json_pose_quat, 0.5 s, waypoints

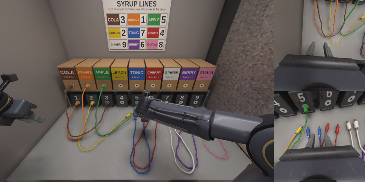R 509 -44 83, 64 -5 -77, -8 -100 0, 30. L 342 387 217, 43 0 -90, 0 -100 0, 30. Base. Head 0 31. Camera 61 1 515, 86 0 -52, 0 -100 0
{"right": {"position": [0.509, -0.044, 0.083], "rotation": [0.014, 0.939, -0.035, 0.341], "gripper": 0.030}, "left": {"position": [0.342, 0.387, 0.217], "rotation": [0.001, 0.976, 0.000, 0.219], "gripper": 0.030}, "base": [0.000, 0.000, 0.000], "head": [0.001, 0.542]}

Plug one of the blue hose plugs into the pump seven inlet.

{"right": {"position": [0.544, -0.047, 0.017], "rotation": [0.018, 0.939, -0.045, 0.340]}, "head": [0.000, 0.544]}
